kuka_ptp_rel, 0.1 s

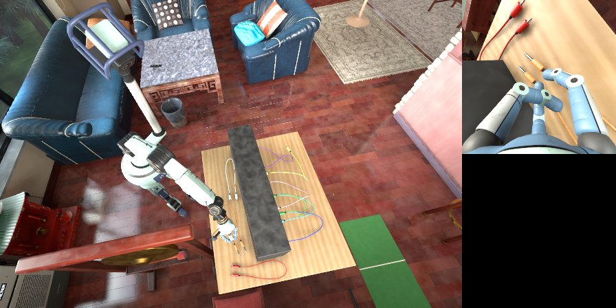R joints 4 54 71 -44 22 -116, 739 -118 51, 50 -30 -81, -70 41 -59, 24, tips 0 28 103, 13 8 146, -14 8 146. Torso joints 304. Base. Camera 916 -204 1254, -34 39 -86, 84 53 -9

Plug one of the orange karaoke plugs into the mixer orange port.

PTP_REL {A1 -0.01, A2 0.11, A3 -0.18, A4 0.14, A5 0.06, A6 -0.15}
